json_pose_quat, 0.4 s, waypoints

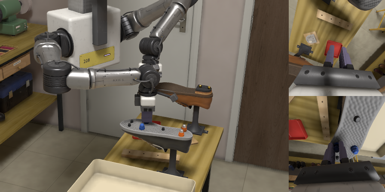R 553 -150 221, 0 0 -100, 73 -68 0, 15. L 442 -21 270, 18 -19 -96, -71 -70 0, 18. Base. Camera 1586 -1257 1004, -63 66 -42, 72 70 3
{"right": {"position": [0.553, -0.150, 0.221], "rotation": [0.002, -0.917, -0.400, -0.002], "gripper": 0.015}, "left": {"position": [0.442, -0.021, 0.270], "rotation": [0.053, 0.915, -0.381, 0.123], "gripper": 0.018}, "base": [0.000, 0.000, 0.000]}

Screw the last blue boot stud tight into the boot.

{"right": {"position": [0.553, -0.149, 0.222], "rotation": [0.000, -1.000, 0.023, -0.002], "gripper": 0.000}}
